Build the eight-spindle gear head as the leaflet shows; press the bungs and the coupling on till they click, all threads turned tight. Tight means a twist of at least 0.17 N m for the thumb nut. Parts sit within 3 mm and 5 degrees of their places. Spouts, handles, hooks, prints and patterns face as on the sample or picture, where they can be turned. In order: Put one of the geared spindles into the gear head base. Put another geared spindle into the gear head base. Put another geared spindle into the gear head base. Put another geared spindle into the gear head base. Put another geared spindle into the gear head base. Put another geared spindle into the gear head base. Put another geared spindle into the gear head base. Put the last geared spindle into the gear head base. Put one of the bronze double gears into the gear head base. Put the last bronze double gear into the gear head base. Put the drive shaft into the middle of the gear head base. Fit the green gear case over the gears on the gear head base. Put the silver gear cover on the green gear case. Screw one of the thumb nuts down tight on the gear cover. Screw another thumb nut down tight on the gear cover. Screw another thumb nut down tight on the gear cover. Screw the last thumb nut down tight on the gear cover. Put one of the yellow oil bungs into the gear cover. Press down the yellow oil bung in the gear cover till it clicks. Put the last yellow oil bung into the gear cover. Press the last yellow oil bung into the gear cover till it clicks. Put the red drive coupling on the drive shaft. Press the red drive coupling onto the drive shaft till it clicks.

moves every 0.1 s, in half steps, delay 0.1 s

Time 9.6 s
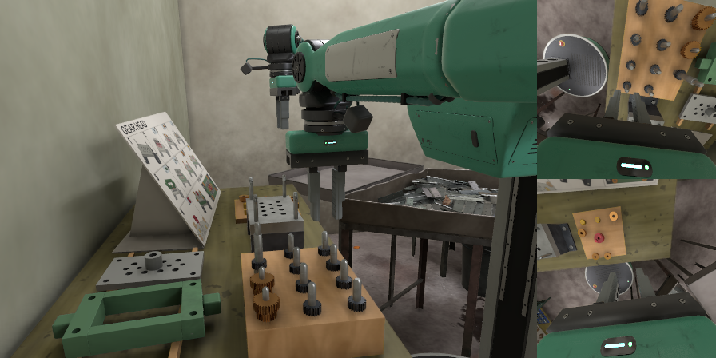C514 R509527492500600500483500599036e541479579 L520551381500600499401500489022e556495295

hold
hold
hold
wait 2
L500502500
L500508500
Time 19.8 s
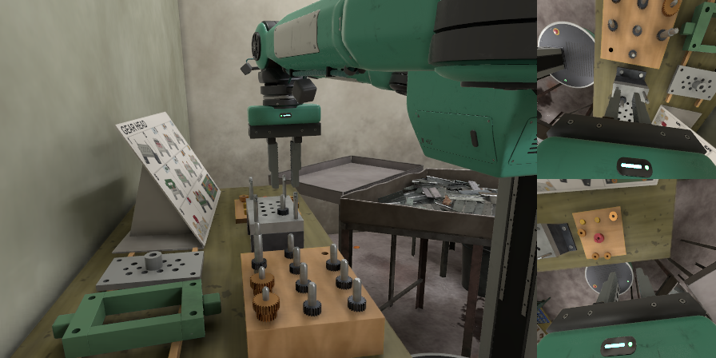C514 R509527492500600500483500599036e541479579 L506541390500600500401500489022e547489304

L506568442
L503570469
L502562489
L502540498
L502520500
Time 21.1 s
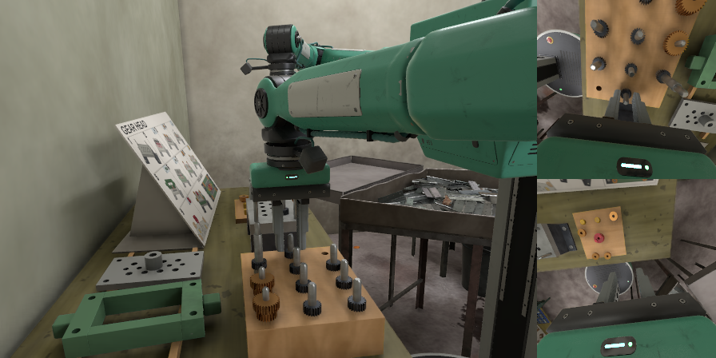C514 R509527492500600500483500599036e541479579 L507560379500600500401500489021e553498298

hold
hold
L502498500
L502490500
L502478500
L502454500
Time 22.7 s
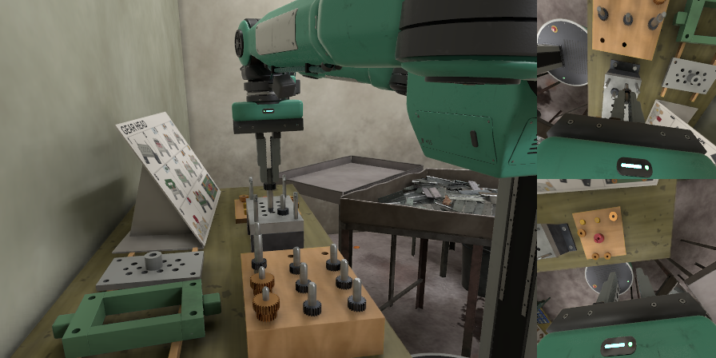C514 R509527492500600500483500599036e541479579 L498538403500600500401500489008e535488319

L495510517
L501506504
hold
hold
hold
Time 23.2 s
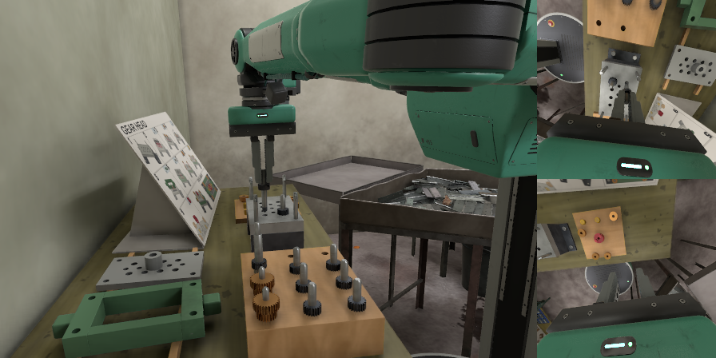C514 R509527492500600500483500599036e541479579 L497540407500600500401500489008e533488321

hold
L502506498
L502512498
L502514498
L502514498
L502510500
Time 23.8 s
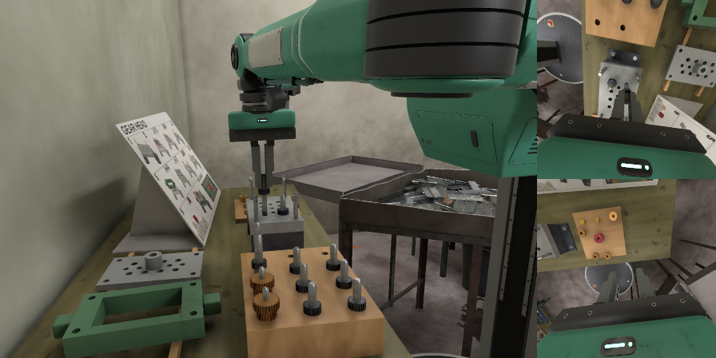C514 R509527492500600500483500599036e541479579 L496544407500600500401500489008e533490321

L502504502
L502500500
L500502498
L501502496
L503502495
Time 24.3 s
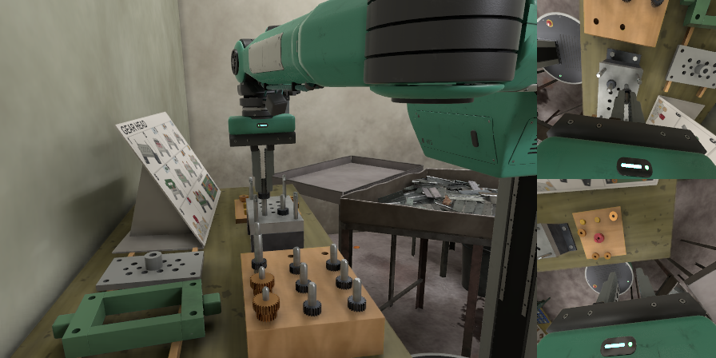C514 R509527492500600500483500599036e541479579 L496544407500600501401500489008e533491321

L506502497
L506502499
L502502502
hold
L502498500
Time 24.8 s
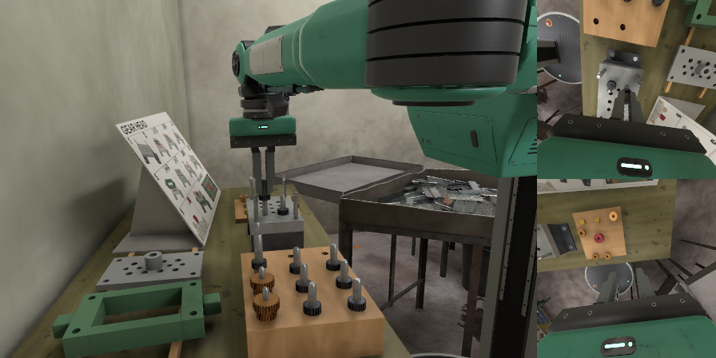C514 R509527492500600500483500599036e541479579 L497545407500600500401500489008e533491321

L502498498
hold
hold
hold
L502506498e500498500
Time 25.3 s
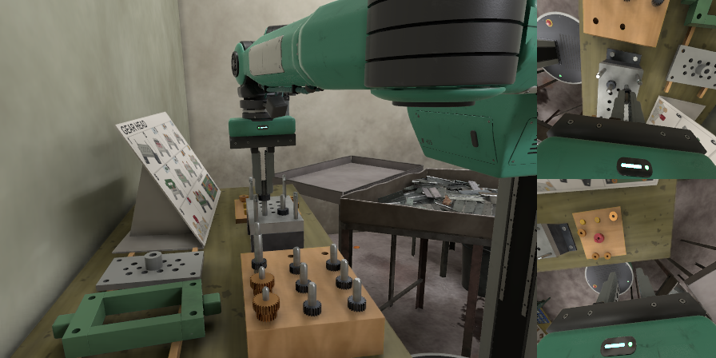C514 R509527492500600500483500599036e541479579 L496545407500600500401500489008e533491321

L502516498
L504524499
L504530499
L502524500
L502514498
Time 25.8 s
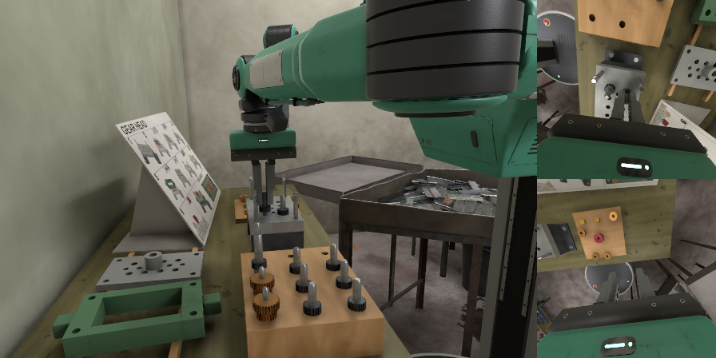C514 R509527492500600500483500599036e541480579 L496552407500600500401500489008e533494321

hold
L504500499500500500514
hold
hold
L502498498
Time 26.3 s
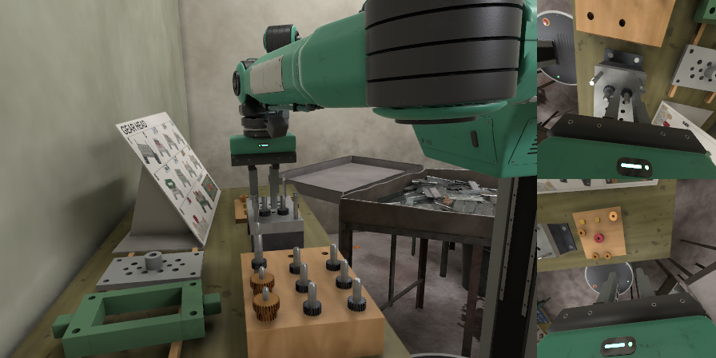C514 R509527492500600500483500599036e541479579 L497553407500600500401500489022e533494321

L502496498
L502486498
L504474497
L503456495
L506444491
L519456472
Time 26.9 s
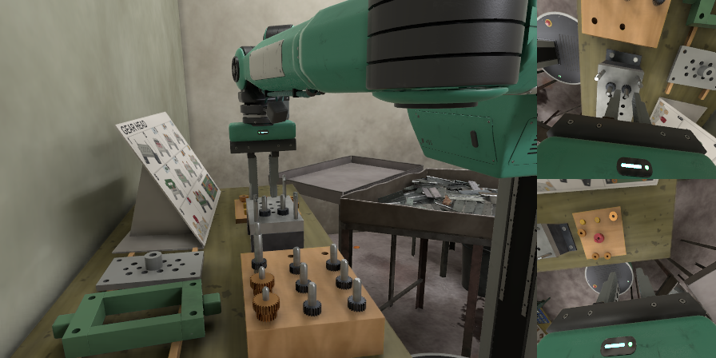C514 R509527492500600500483500599036e541479579 L497543405500600500401500489022e534490320

L534476451
L549490430
L556496417
L558500413
L558502413e578500423
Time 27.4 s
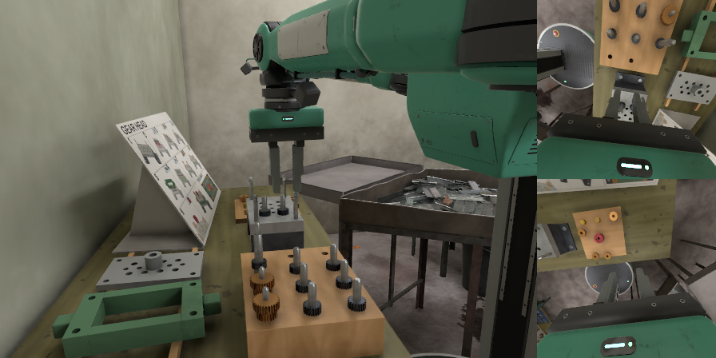C514 R509527492500600500483500599036e541480579 L509541387499600501401499489022e548489302

L556514417
L554528424
L541550442
L526564463500500500500
L513564481
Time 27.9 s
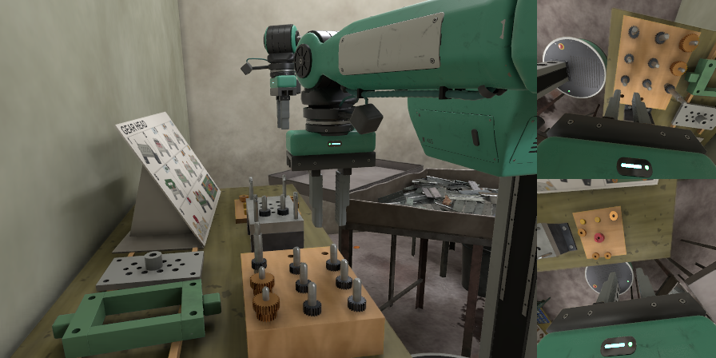C514 R509527491500600500483500599036e541479579 L521554369500600501401500489022e567494288

L505554495
L502534500
L502516500
hold
hold
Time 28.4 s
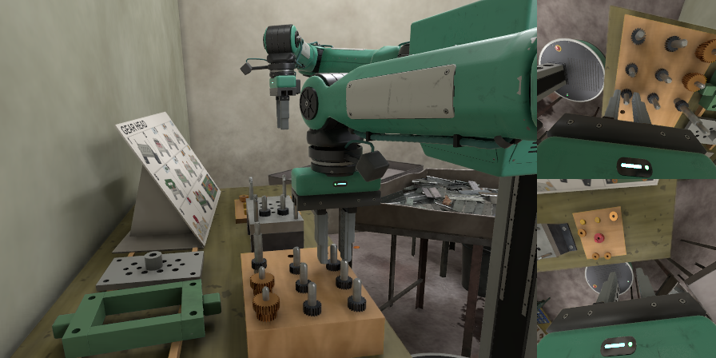C514 R509527492500600500483500599036e541479579 L521560368500600500401500489022e568498288

hold
hold
hold
L502498502500500500478
hold
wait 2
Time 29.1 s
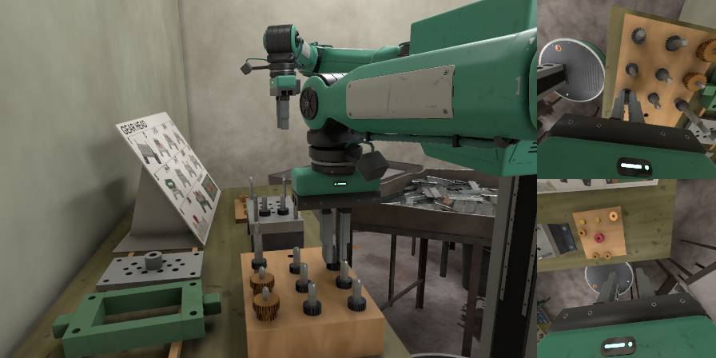C514 R509527492500600500483500599036e541479579 L521560369500600500401500489008e567498288

L502494500
L502484500
L502464500e500480498
Re498502498 L502440500e500468498
L501422504e492464501
L496416513e485462509
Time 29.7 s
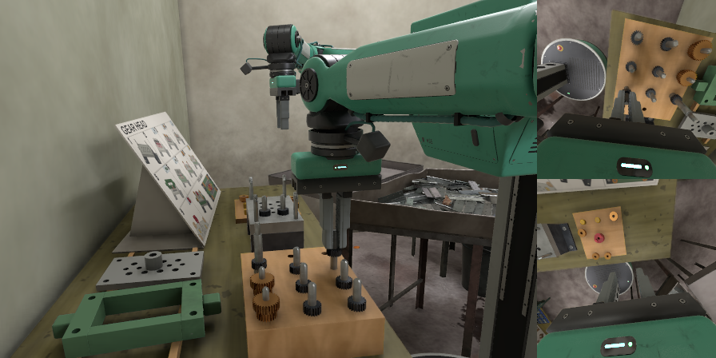C514 R509527492500600500483500599036e541479579 L521548369500600501401500489008e567492288

L489416530
L483422552
L474430570
L470446582
L469464589
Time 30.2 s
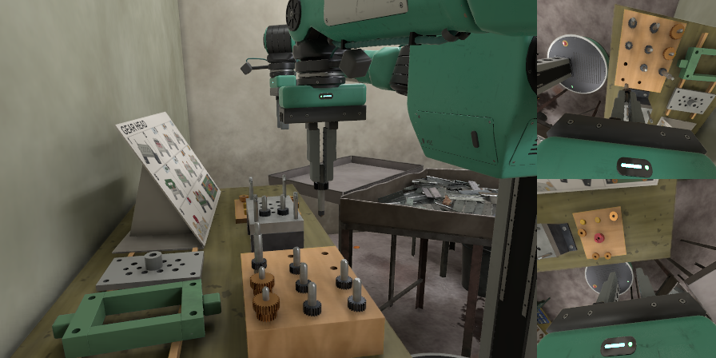C514 R509527492500600500483500599036e541480579 L515529384500600500401500489008e552482299

L467482591
L467496591e432490577
L469504589e439490580
L473518576
L480538558
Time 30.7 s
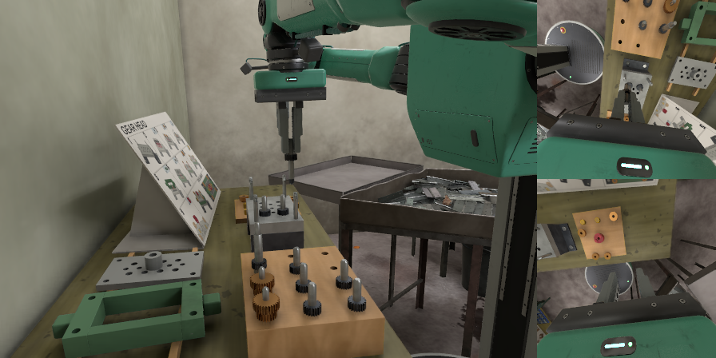C514 R509527492500600500483500599036e541479579 L507527407500600500401500489008e535480320

L488552535
L496552513
L500540502
L502522500
L502508500
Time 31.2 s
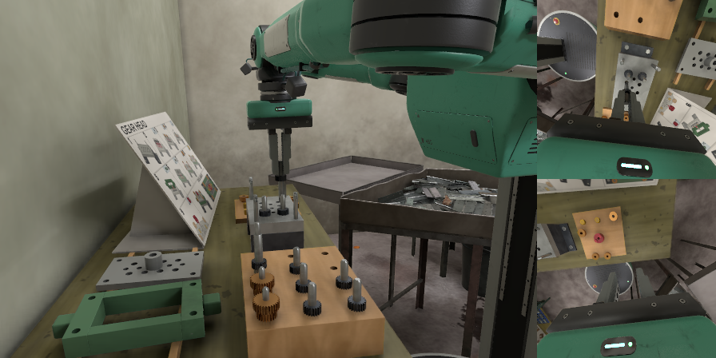C514 R509527492500600500483500599036e541479579 L504540414500600500401500489008e531486325

hold
hold
L504498497
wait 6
L502506498
L502512498
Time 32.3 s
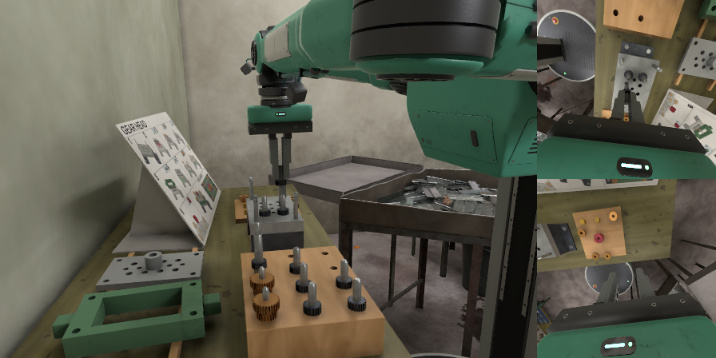C514 R509527492500600500483500599036e541479579 L504541414500600501401500489008e531487325

L502516498
L502516498
L502510500
L502504502
L502502500
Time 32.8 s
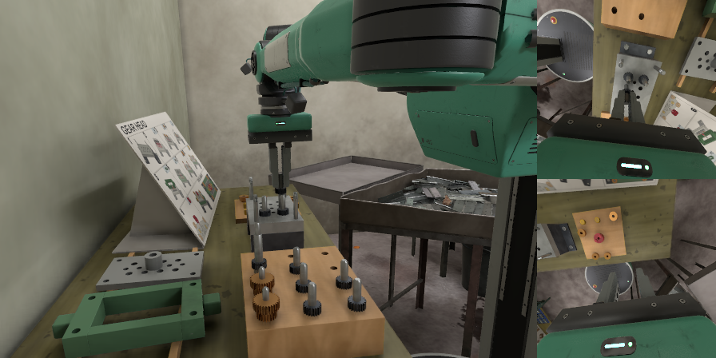C514 R509527492500600500483500599036e541479579 L504545414500600500401500489008e531489325

L502502498
L501502496
L503502495
L506502497
L506504499
